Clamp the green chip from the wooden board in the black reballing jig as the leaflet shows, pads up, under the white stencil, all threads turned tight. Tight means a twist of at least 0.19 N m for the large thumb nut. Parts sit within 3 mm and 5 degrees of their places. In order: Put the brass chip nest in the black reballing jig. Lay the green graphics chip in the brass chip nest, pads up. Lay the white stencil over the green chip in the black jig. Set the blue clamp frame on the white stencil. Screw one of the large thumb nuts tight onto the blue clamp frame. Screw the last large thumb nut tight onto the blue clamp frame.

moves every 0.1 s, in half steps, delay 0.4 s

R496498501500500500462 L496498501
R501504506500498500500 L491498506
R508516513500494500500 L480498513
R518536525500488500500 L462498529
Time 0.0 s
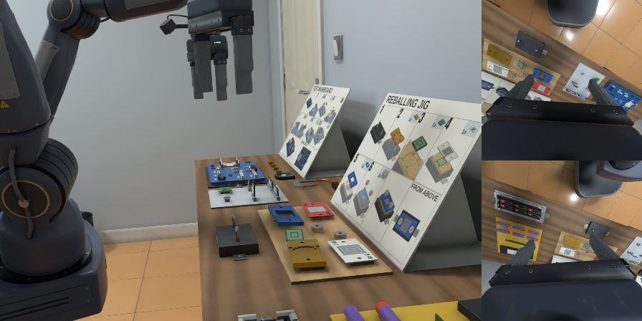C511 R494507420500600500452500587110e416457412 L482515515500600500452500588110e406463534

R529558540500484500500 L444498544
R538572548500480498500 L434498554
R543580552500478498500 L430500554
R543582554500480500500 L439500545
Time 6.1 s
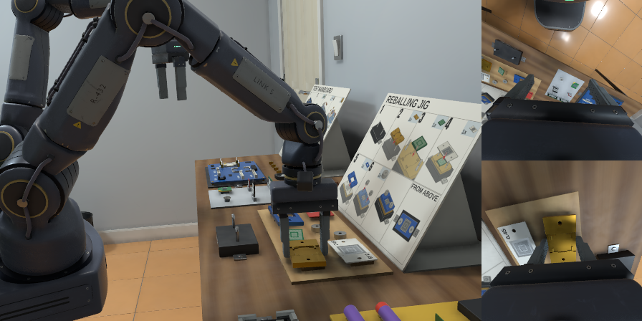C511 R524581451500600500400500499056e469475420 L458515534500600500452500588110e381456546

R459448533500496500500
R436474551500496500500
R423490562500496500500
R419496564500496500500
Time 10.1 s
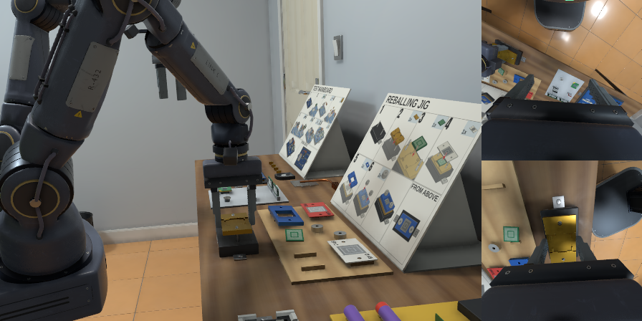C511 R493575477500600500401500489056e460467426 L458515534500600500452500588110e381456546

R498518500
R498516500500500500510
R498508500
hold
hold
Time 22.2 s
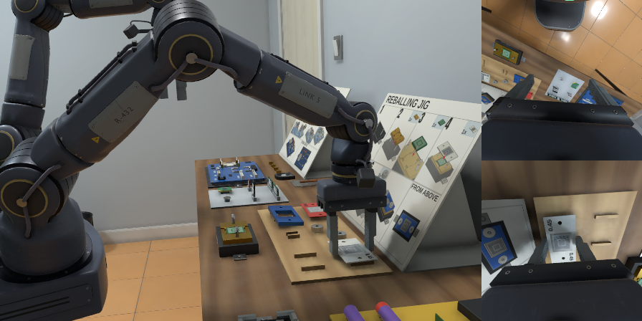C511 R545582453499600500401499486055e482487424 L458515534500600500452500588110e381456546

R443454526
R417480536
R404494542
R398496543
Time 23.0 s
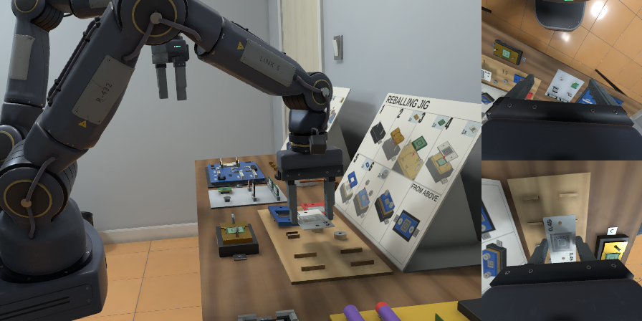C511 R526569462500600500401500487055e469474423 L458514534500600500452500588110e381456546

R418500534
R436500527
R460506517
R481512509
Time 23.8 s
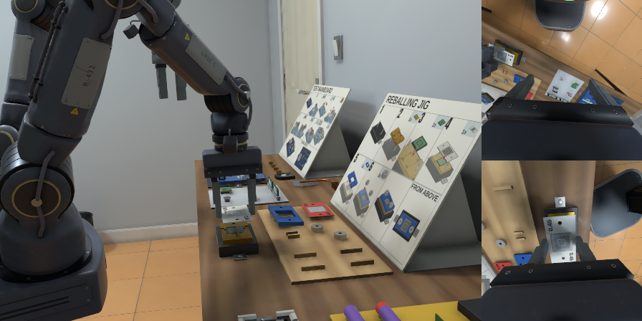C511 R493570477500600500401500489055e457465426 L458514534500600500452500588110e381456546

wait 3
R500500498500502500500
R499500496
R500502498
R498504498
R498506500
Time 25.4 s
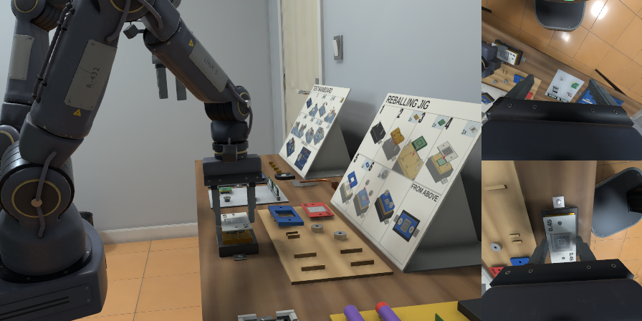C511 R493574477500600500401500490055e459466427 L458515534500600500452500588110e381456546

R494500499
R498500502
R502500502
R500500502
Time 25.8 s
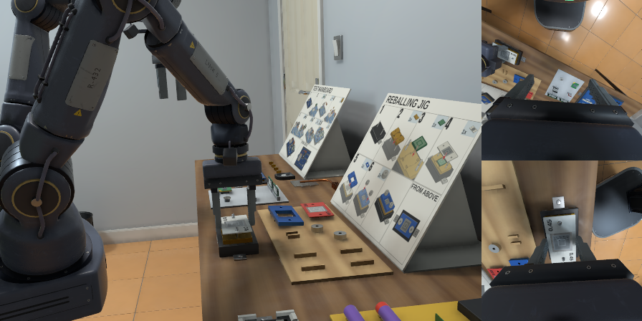C511 R493575477500600500401500490055e459466427 L458515534500600500452500588110e381456546

R498500500
hold
hold
hold
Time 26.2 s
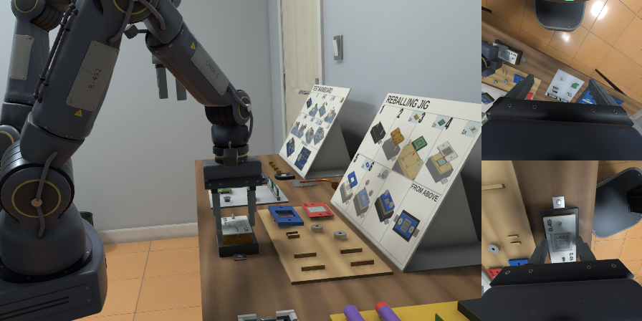C511 R493575477499600500401499489055e460466427 L458515534500600500452500588110e381456546

R498504500
R498508500
R498508500
R498506500500500500510
hold
R498500500
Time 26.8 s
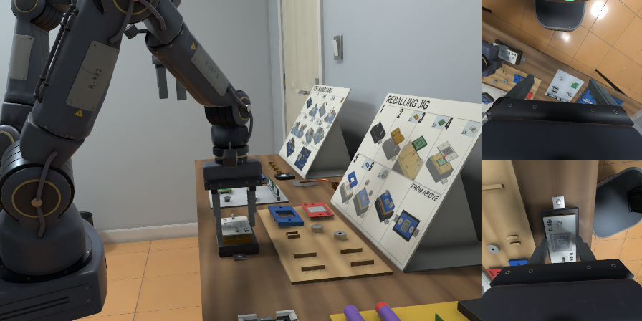C511 R493576477500600500401500490055e460466428 L458514534500600500452500588110e381456546

hold
R498496498
R498484498
R500472502
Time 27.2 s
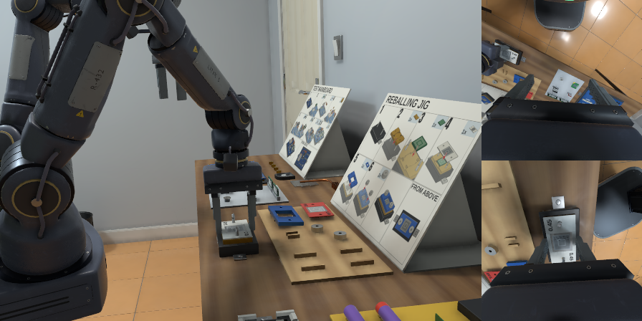C511 R493578477500600500401499490055e461467428 L458515534500600500452500588110e381456546

R508462513502498500500
R521460527500496500507
R540474548500496500500
R556492566500496500500e553532540
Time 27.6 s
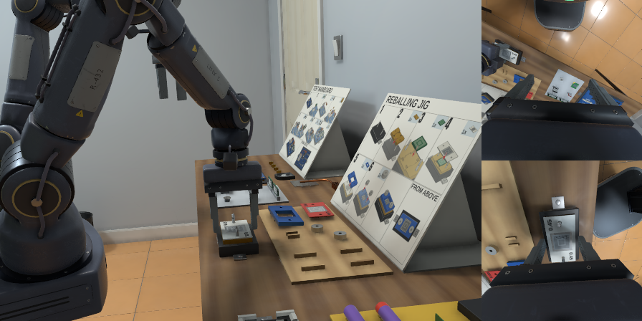C511 R493576477500600500401500490065e460467428 L458515534500600500452500588110e381456546

R563502573
R563502573500498500500
R561500573500496498500
R556502568500496498500
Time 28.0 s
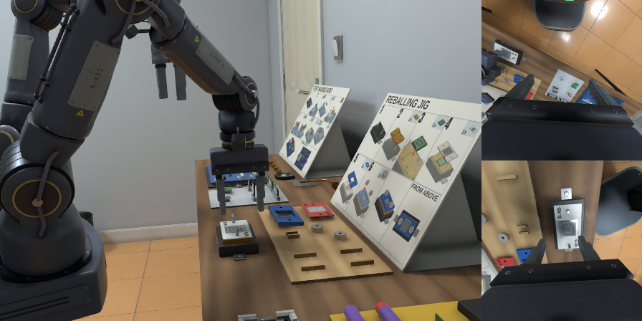C511 R498569483500600500401500487065e461467429 L458514534500600500452500588110e381456546

R545512553502496498500
R533520537
R517520519502498500500
R505516507500498500500
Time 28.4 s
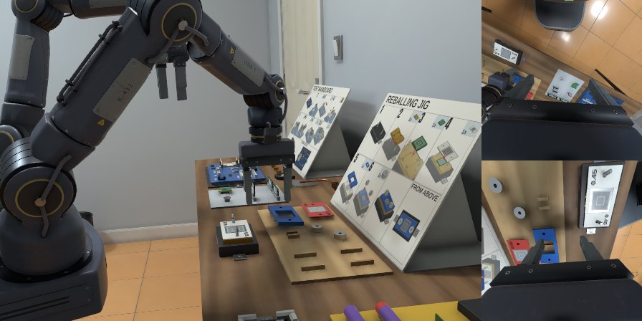C511 R512570499499600500401499485072e473476441 L458515534500600500452500588110e381456546

R498508502
R498502500
hold
hold
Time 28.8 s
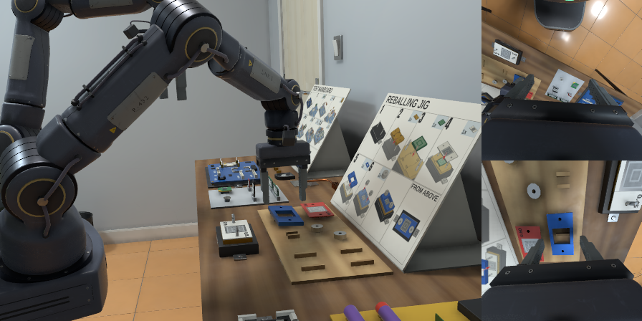C511 R520573507499600500401499483072e479483448 L458515534500600500452500588110e381456546

hold
R500498500503500504500
R500500500506500509500
R500502498507502515500
R498502498505502515500
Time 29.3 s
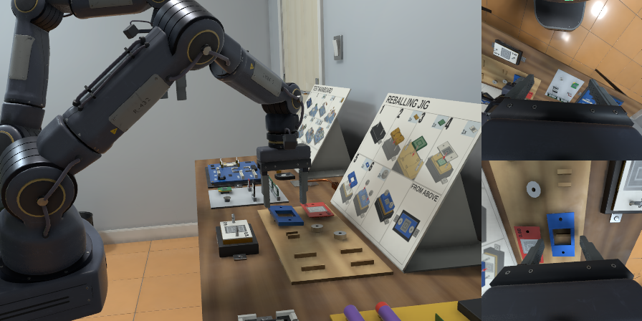C511 R520575507499600500402499482072e479483449 L458515534500600500452500588110e381456546

R498508500504500510500
R496514501
R494520501500500500500
R494524501
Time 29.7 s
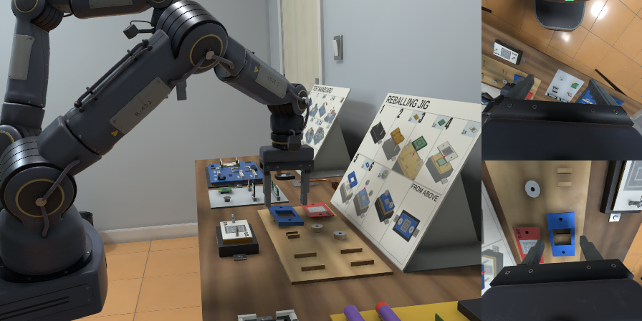C511 R520575507493600503402494483072e481486448 L458515534500600500452500588110e381456546

R496520501
R498512500
hold
hold
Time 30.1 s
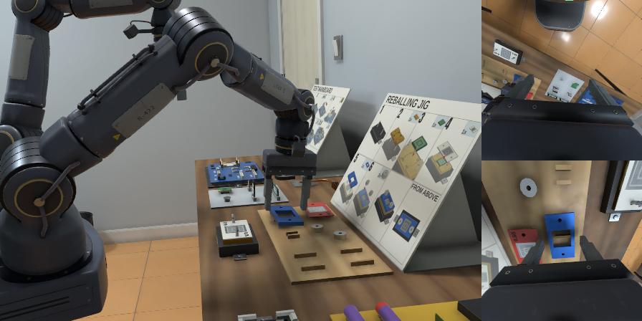C511 R520578508489599505402490483072e483488448 L458515534500600500452500588110e381456546

R498498498500500500460
R498498500500500500460
R498498500500500500460
hold
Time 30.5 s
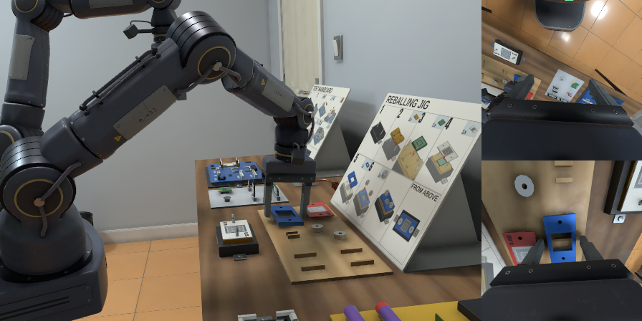C511 R520581508489599504402490483072e484489448 L458515534500600500452500588110e381456546

R498500498500500500460
R498500498500500500460
R498496498500500500490
R498484500500500498490
R498466498500502498490
R495444495499502496500
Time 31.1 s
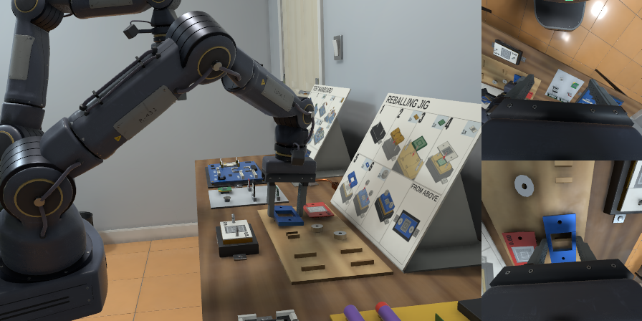C511 R520581508489599504402490483055e484489448 L458515534500600500452500588110e381456546

R488434486499502496500
R467450463497502494500
R448474442497502494500
R437490427497502496500
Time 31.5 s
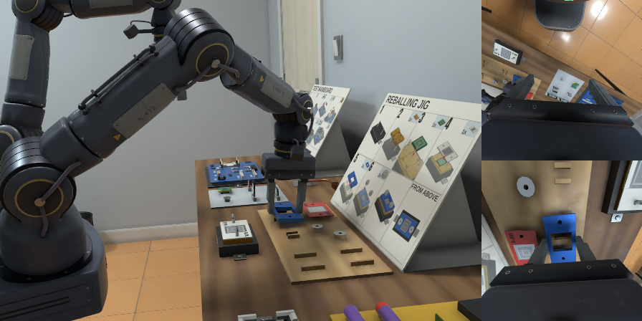C511 R520578508489599504402490483055e483487448 L458515534500600500452500588110e381456546

R432496422497504496500
R433498424497504496500
R435498428497502496500
R445498440497502496500
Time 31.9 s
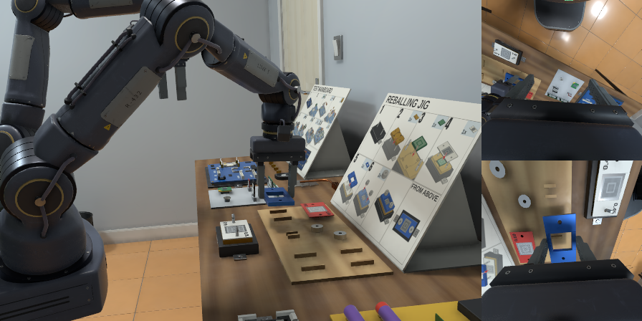C511 R513568500494600503401494485055e475478441 L458515534500600500452500588110e381456546

R458502452497502496500
R475508474497502496500
R488512488
R495508497
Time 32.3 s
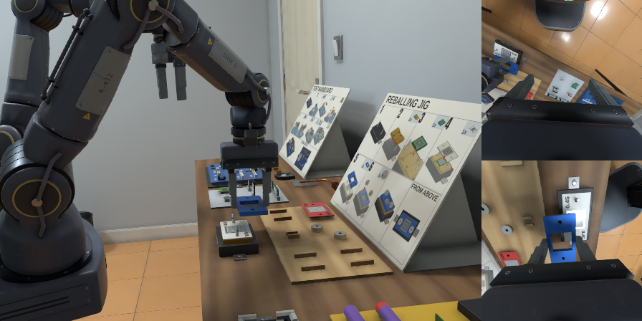C511 R499568484497600502401497487055e462468429 L458514534500600500452500588110e381456546

hold
hold
hold
hold
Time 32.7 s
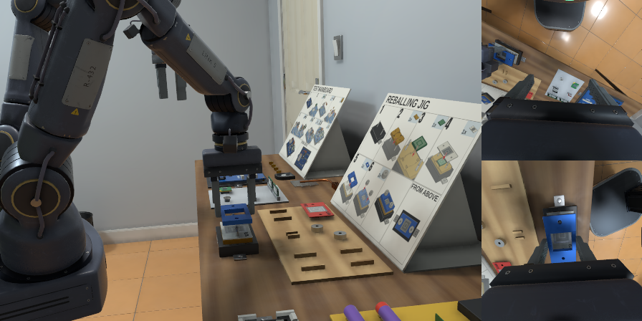C511 R493570478500600500401500489055e457465426 L458515534500600500452500588110e381456546

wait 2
R498500500
R498502500
R498504500
R498506500
R498508500
R498508500
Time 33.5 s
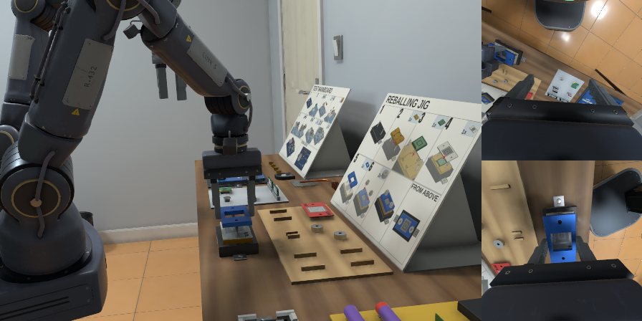C511 R493571478499600500401499489055e457465426 L458515534500600500452500588110e381456546

R498508502
R496506503
R498502498
R497500496
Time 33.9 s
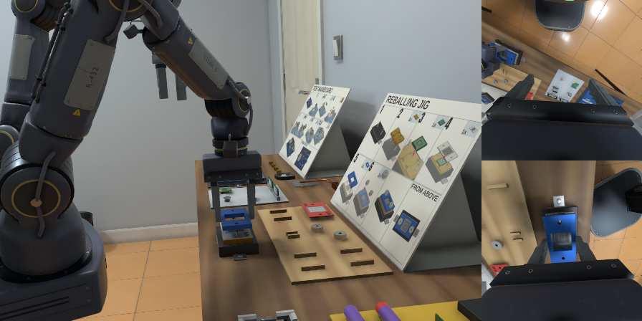C511 R493572478499600500401499489055e458466426 L458515534500600500452500588110e381456546

R495500497
R496500501
R498500502
R502500502
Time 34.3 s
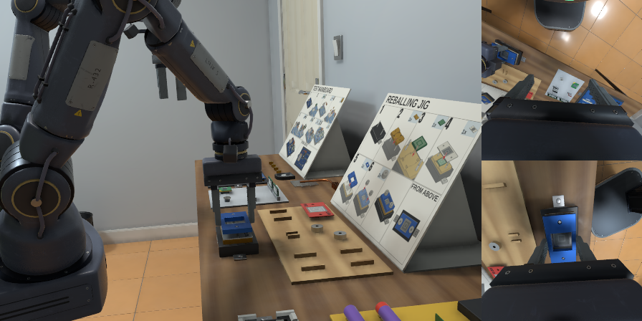C511 R493574478499600500401499489055e459466427 L458515534500600500452500588110e381456546

hold
R498500500
hold
hold
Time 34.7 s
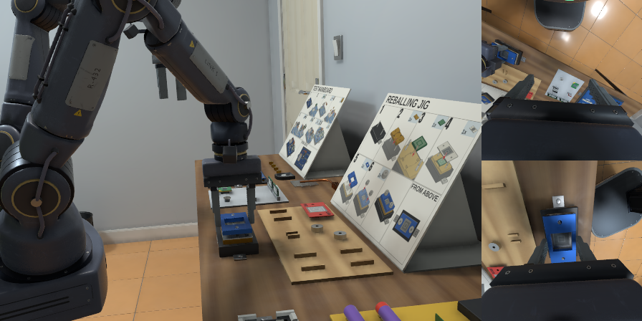C511 R493574478499600500401499489055e459466427 L458515534500600500452500588110e381456546

hold
R498504498
R498510498500502498510
hold
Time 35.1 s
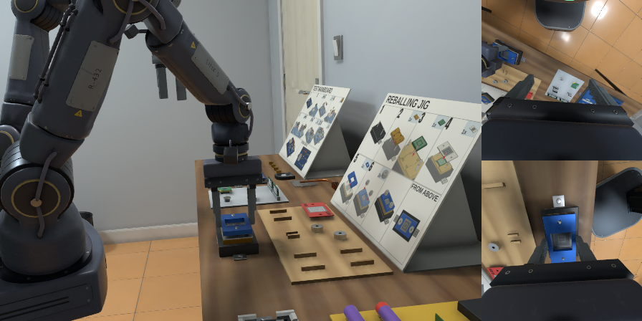C511 R493575478499600500401499489055e460466427 L458515534500600500452500588110e381456546

R498500500500500500500
hold
hold
hold
R498496500
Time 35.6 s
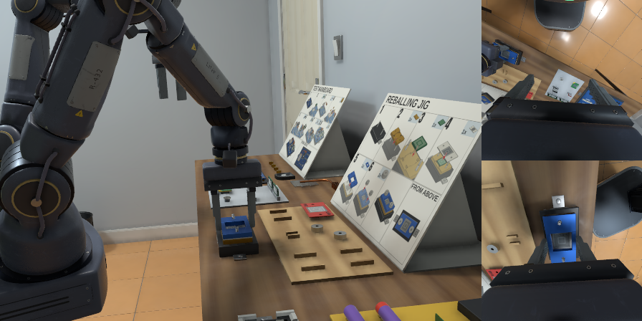C511 R493576478500600500401500490055e460467427 L458515534500600500452500588110e381456546

R498486500
R500472500500498500500
R514466498
R534468496500496500474
R560484498500496500500
